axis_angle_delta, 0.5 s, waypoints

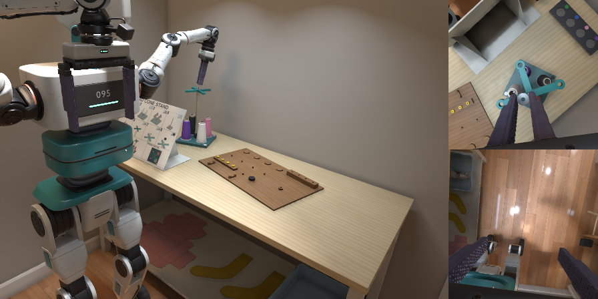R 409 -162 458, 0 0 -100, 0 -100 0, 128. L -132 742 342, -10 -18 -98, -84 54 -2, 20. Base. Camera 1058 -550 701, -56 73 -39, 77 63 6

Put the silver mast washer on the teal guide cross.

right position: 0.0 0.0 0.0; rotation: -0.99 0.11 0.02 0.1
left position: -1.0 0.3 -1.6; rotation: 0.03 0.24 0.97 3.0; gripper: 0.0
